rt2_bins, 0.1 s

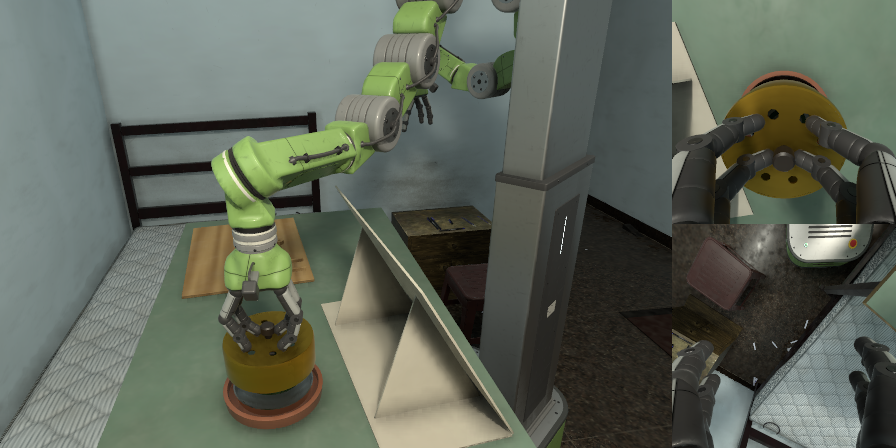R 439 -252 235, 0 0 -100, 0 100 0, 126, tips 18 -74 147, 18 74 147, -18 74 147, -18 -74 147. L -20 738 128, -1 0 -100, 71 71 0, 37, tips 18 27 147, 18 -26 146, -18 -16 144, -18 16 145. Base. Camera -524 1078 554, 66 -65 -39, -71 -70 -3

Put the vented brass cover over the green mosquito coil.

0 128 128 128 128 128 128 0 128 128 128 128 128 128 128 128 128 128 128 128 128 128 126 128 128 128 180 128 128 128 128 128 128 128 128 128 128 128 128 128 128 128
